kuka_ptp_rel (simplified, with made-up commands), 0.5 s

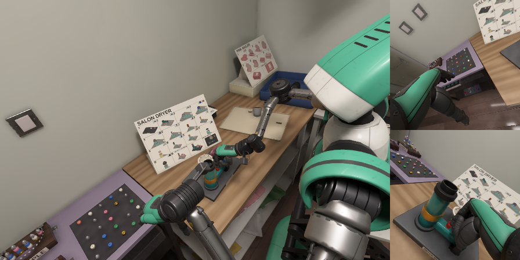R joints 93 29 -104 119 17 -76 101, 503 35 86, 31 13 -94, 94 11 32, 0, tips 21 44 80, 17 47 124, 6 43 74, -10 40 66, -22 38 60. L joints 22 61 29 118 67 -102 12, 445 429 278, 0 0 -100, -100 0 0, 96, tips 15 12 123, 21 -106 124, 4 -106 125, -13 -107 122, -28 -104 102. Torso joints 185. Base. Camera 164 601 799, 49 -64 -59, -84 -52 -15

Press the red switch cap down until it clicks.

R: PTP_REL {A1 -2.57, A2 -0.29, A3 -1.36, A4 -1.53, A5 -3.20, A6 1.02, A7 1.08}
R: SET_index({index_x -0.9, index_y 4.4, index_z 1.7})
L: PTP_REL {A1 0.34, A2 0.32, A3 -0.82, A4 -0.54, A5 -0.02, A6 0.45, A7 0.02}
